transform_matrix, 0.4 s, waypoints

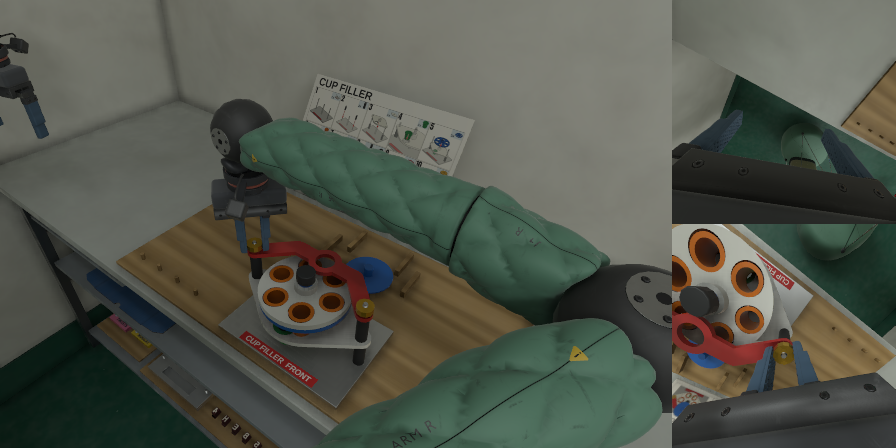R 647 -155 161, 0 0 -100, -52 85 0, 25. L 714 405 237, 0 0 -100, 0 -100 0, 110. Base. Camera 167 -450 647, 75 24 -62, 33 -94 4
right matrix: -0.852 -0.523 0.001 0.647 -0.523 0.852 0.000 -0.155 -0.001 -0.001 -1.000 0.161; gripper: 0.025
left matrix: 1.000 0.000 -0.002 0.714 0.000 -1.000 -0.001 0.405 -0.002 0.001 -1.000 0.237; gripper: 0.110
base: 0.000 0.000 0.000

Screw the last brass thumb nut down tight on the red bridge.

right matrix: -0.963 0.268 -0.001 0.647 0.268 0.963 -0.002 -0.155 0.000 -0.002 -1.000 0.162; gripper: 0.015
left matrix: 1.000 0.000 -0.002 0.714 0.000 -1.000 0.000 0.405 -0.002 0.000 -1.000 0.237
